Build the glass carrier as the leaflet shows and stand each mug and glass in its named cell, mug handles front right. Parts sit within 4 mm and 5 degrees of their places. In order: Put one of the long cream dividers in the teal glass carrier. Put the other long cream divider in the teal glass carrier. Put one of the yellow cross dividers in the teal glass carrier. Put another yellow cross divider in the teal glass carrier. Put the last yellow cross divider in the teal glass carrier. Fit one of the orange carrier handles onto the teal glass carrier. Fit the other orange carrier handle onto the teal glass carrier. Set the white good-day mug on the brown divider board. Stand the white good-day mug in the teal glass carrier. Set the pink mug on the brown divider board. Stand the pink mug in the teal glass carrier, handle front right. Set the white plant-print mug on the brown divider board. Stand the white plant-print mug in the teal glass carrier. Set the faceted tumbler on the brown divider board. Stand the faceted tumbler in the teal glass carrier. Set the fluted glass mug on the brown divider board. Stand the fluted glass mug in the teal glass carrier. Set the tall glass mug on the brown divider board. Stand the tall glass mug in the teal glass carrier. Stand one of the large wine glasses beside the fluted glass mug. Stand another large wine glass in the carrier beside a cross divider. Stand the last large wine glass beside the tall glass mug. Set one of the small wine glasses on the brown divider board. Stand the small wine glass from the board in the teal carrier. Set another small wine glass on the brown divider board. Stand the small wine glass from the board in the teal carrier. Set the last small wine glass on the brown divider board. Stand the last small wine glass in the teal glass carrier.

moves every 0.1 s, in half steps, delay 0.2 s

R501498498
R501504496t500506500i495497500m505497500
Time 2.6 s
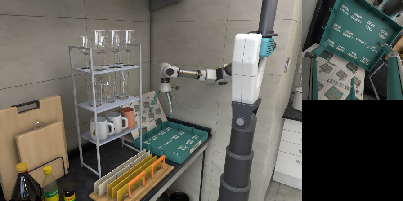C518 R524632606500600500442500419175t500404700i583548700m417548700e616568603

R501516496t500512500i490494500m510494500
R499524496t500512500i490494500m510494500
R500524498t500511500i491495500m509495500
R500516498t500511500i490495500m510495500
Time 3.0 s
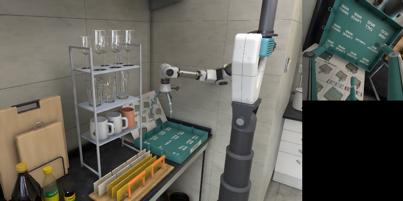C518 R524634606500600500442500419156t500415700i573542700m427542700e616569602

Rt500511500i491495500m509495500
Rt500511500i491495500m509495500
Rt500511500i491494500m509494500
R501498498t500511500i491494500m509494500
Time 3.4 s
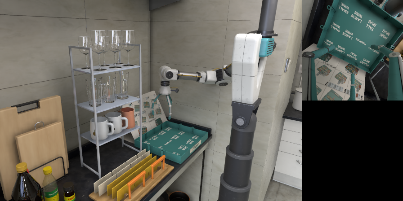C518 R524637606500600500442500419129t500430700i562536700m438536700e616570602

Rt500511500i490494500m510494500
Rt500511500i490495500m510495500
Rt500511500i490495500m510495500
R501496494t500512500i490494500m510494500
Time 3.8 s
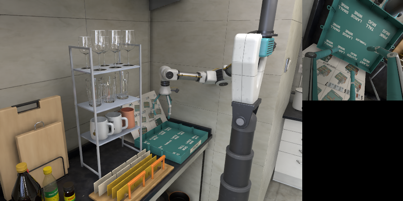C518 R524637606500600500442500419097t500446700i548528700m452528700e616570602

R501494494t500512500i490494500m510494500
Rt500512500i490494500m510494500
Rt500512500i489494500m511494500
Rt500512500i489494500m511494500
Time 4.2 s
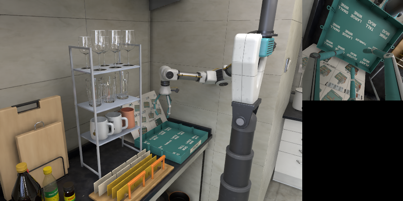C518 R524636606500600500442500419067t500462700i535520700m465520700e616570602

Rt500513500i489494500m511494500
Rt500513500i489494500m511494500
Rt500506500i489493500m511493500 B499501500
Rt500505500i495497500m505497500 B494508499
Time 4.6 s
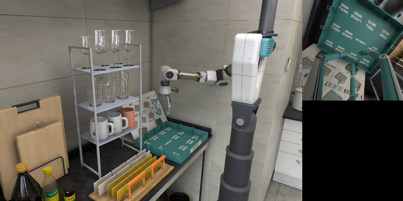C518 R524636606500600500442500419038t500477700i523514700m477514700e616570602

Rt500502499i498499499m502499499 B486520497
Rt500512497i489493496m511493496 B477532495
Rt500502499i497498499m503498499 B471542493
Rt500508498i489494497m511494497 B467548492
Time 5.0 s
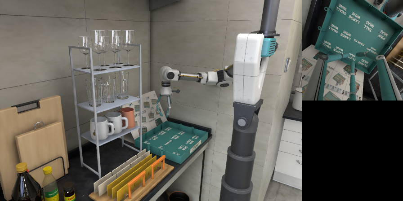C518 R526637596500600499441499419013t500487698i512507698m488507698e617570592

Rt500495502i504503502m496503502 B465549492
B466546493
B470539494
B477531495
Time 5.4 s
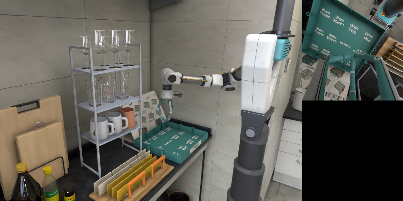C518 R527636573500600500439500421017t500484699i513508699m487508699e618570567

B485520496
B493508498
hold
hold
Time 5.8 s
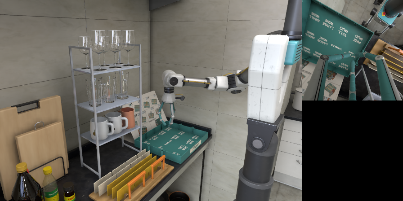C518 R529636562500600500438500421021t500483700i514509699m486509699e621570555

hold
hold
hold
hold
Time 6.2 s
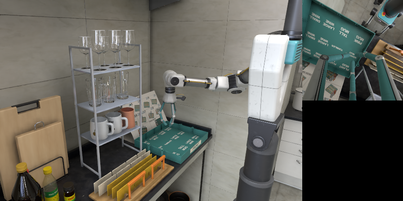C518 R530637565500600499438499421021t500483700i514509699m486509699e621570556

hold
hold
hold
hold
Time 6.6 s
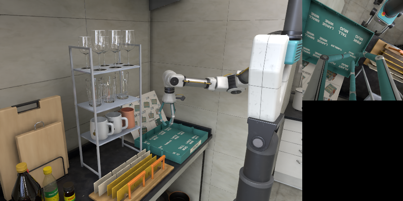C518 R529636563500600500438500421021t500483700i514509699m486509699e620570555

R492500481500510500500
R479504464500520500500
R466508442500530500500
R459510430500538502500
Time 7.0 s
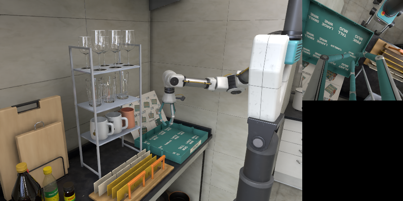C518 R528637561500600499434500425021t500483700i514509699m486509699e619571554

R455512422500544502500
R453510421500546502500
R451510421500546500500
R451512421500544500500
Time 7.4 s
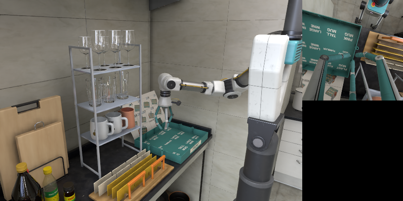C518 R519639547499600500416499446021t500483700i514509699m486509699e612577548

R449512424500544500500
R447512424500544502500
R446510426500544502500
R444512429502546501500
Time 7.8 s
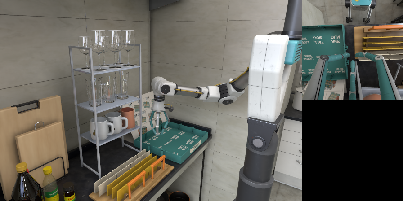C518 R511641536499600500405499468021t500483700i514509699m486509699e602582539

R441512432502546501500
R439512432500544502500
R437512433500544502500
R435512435500544502500
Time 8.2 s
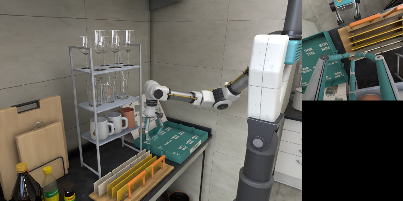C518 R500644524498600501400498495021t500483700i514509699m485509699e592585529

R432510438500546502500
R430510440500544502500
R430510440500544502500
R430512440502544501500
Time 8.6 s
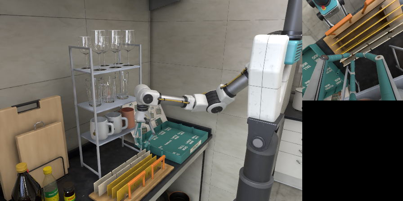C518 R488646513498600501403498523021t500483700i514509699m485509699e581585517

R429514441502546501500
R429518445501544504500
R434536464501534504500
R445554484500524502500
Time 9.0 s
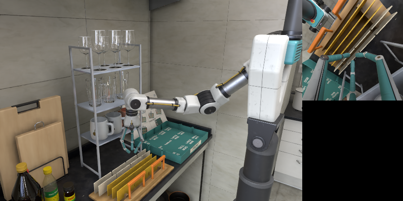C518 R474650502498600502414498551021t500483700i514509699m485509699e568581504

R461554501
R477540506
R489520507
R498508500
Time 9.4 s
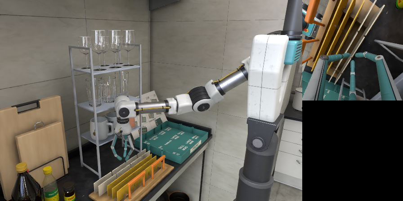C518 R468658502499600502418498557021t500483700i514509699m485509699e560574496

hold
hold
hold
R501508498502500501500
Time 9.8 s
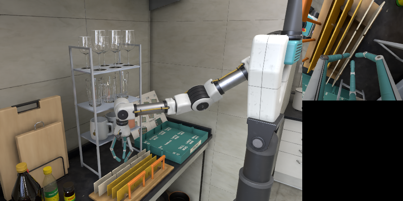C518 R467660502498600502418497557021t500483700i514509699m485509699e560574496

R501520496
R501532494
R501536496500502502500
R501532498
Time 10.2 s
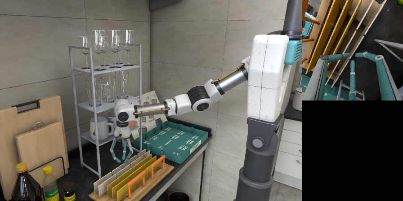C518 R467663502497600503418496557021t500483700i514509699m485509699e559573494

R501526498
hold
hold
hold
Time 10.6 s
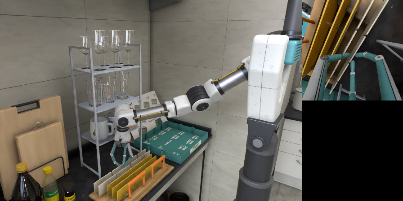C518 R467668502497600503419496558021t500483700i514509699m485509699e558573492

Rt500503500i498499500m502499500
R502498500t500506500i496498500m504498500
hold
Rt500506500i496497500m504497500
Rt500506500i496497500m504497500
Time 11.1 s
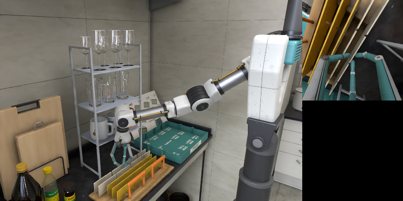C518 R467668502497600503419496558012t500488700i511507699m489507699e558573492

Rt500506500
Rt500500499i501500500m504497500
Ri501500500m505497500
Rt500500499m505496499
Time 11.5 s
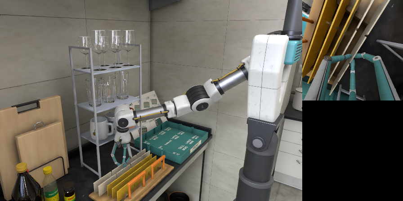C518 R467668502497600503419496558007t500492700i509506700m491506700e558572492

Rt500501500m505496499
Rt500514495i483490493m516490492
Rt500527488i468481483m531481482
Rt500536481i459476473m541475471
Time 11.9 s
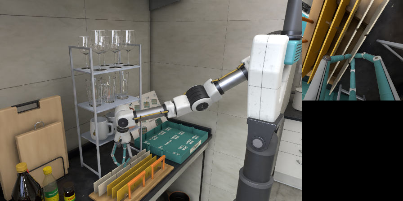C518 R467668502497600503419496558005t500490700i510506700m495504700e558572492

Rm540475472
Rt500534483m540474472
Rm540474472
hold
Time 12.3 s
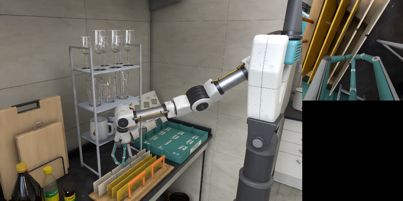C518 R467668502497600503419496558000t500494698i504504697m498504699e558573492

hold
R501480498
R501458498
R504428499e517510537
R512408505
R537414528
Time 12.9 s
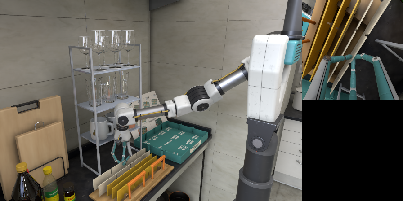C518 R467662502496600503419495558000t500494698i504504697m498504699e560574495

R562436553
R583462575
R592476583
R594482587501500498500
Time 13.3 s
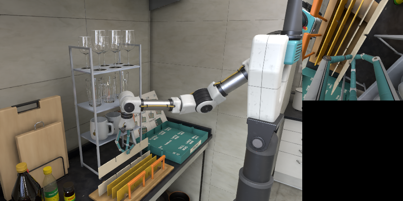C518 R477650512496600503419495558000t500494698i504504697m498504699e570581507

R591484590
R587486590501496498500
R582486594501492498500e569508568
R575484599501488498500e566496571
